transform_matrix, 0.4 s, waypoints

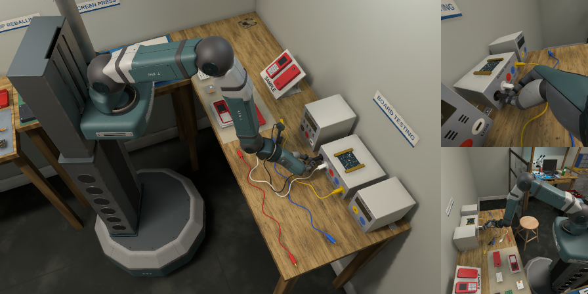R 687 -103 846, 73 43 -53, 44 -89 -12, 0, tips 16 39 124, 17 55 125, 7 43 69. Base. Camera 395 -763 1908, -1 56 -83, 100 -1 -2
matrix: 0.522 0.439 0.731 0.687 0.140 -0.890 0.434 -0.103 0.841 -0.124 -0.526 0.846; gripper: 0.000; thumb: 0.016 0.039 0.124; index: 0.017 0.055 0.125; middle: 0.007 0.043 0.069
base: 0.000 0.000 0.000

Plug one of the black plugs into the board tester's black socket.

matrix: 0.518 0.447 0.729 0.693 0.149 -0.887 0.438 -0.100 0.843 -0.118 -0.525 0.847; thumb: 0.017 0.058 0.116; index: 0.020 0.036 0.117; middle: 0.007 0.043 0.068
